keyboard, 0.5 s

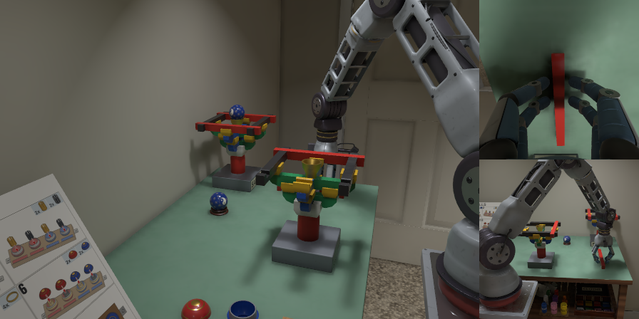R 247 457 1086, 0 100 0, -34 0 -94, 29, tips 18 -22 147, 18 23 146, -18 23 146, -18 -23 146. Base. Camera 1263, -1 32 95, 100 2 0

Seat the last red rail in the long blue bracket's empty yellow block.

> f1 x11 thumb 0 2 1 index 0 -1 2 middle 0 -1 2 ring 0 1 2
